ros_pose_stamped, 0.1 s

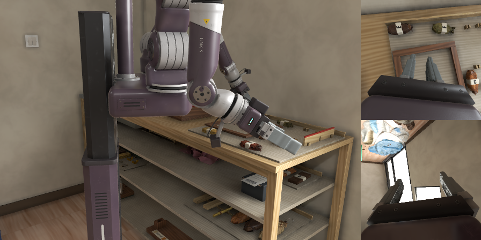R 295 -430 1055, 86 -12 -50, 13 99 -2, 94. L 550 449 961, 57 10 -82, 17 -99 -1, 29. Base. Camera -55 -1078 1277, 16 96 -25, 99 -16 1
right_pose: {position: {x: 0.2954, y: -0.4303, z: 1.0550}, orientation: {x: 0.052, y: 0.864, z: -0.041, w: 0.499}}
right_gripper: {position: 0.0940}
left_pose: {position: {x: 0.5505, y: 0.4491, z: 0.9609}, orientation: {x: -0.950, y: -0.078, z: -0.300, w: 0.028}}
left_gripper: {position: 0.0293}
base: {forward: 0.0000, left: 0.0000, turn_left: 0.000}

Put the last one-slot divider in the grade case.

right_pose: {position: {x: 0.2952, y: -0.4303, z: 1.0550}, orientation: {x: 0.052, y: 0.864, z: -0.040, w: 0.499}}
left_pose: {position: {x: 0.5852, y: 0.4035, z: 0.9620}, orientation: {x: -0.949, y: -0.076, z: -0.304, w: 0.028}}
left_gripper: {position: 0.0323}
